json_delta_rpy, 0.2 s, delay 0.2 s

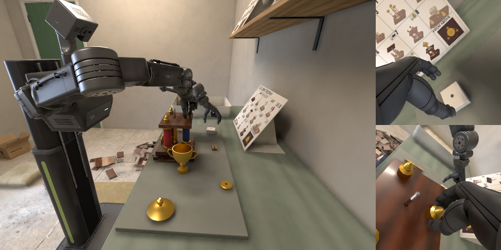R 515 16 193, 0 -3 -100, 28 96 -3, 19, tips 12 24 104, 20 56 105, 5 54 104, -8 33 51, -17 33 46. L 646 238 83, -1 -8 -100, -99 16 0, 63, tips 12 -1 105, 20 -77 105, 5 -77 106, -8 -34 56, -18 -33 50. Base. Camera 567 -709 440, -6 93 -37, 100 6 0

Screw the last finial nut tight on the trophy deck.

{"right": {"rotation": {"roll": -0.6, "pitch": 0.2, "yaw": -23.1}, "grip": 0.04, "thumb": {"thumb_x": 0.2, "thumb_y": 1.9, "thumb_z": -1.0}, "index": {"index_x": 0.0, "index_y": -1.8, "index_z": -0.3}, "middle": {"middle_x": 0.2, "middle_y": -1.6, "middle_z": -0.6}, "ring": {"ring_x": 0.1, "ring_y": 0.9, "ring_z": -1.2}, "little": {"little_x": -0.4, "little_y": 1.0, "little_z": -1.2}}, "left": {"grip": 0.78}}
